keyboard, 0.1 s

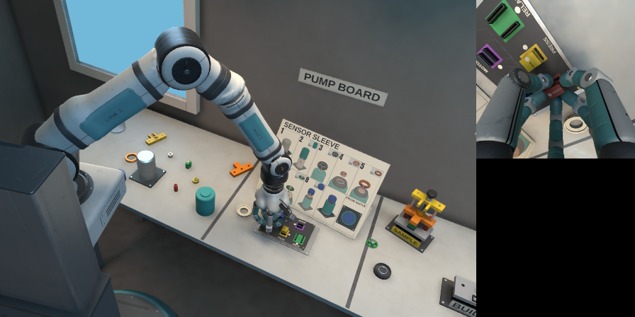R 160 958 783, 5 100 -3, -89 6 44, 18, tips 0 -20 146, 21 -7 146, 9 13 145, -9 13 145, -19 -6 146. Base. Camera 1754, 4 67 74, 100 -6 0

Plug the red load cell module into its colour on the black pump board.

> r1 z17 thumb 0 1 1 little 1 0 1
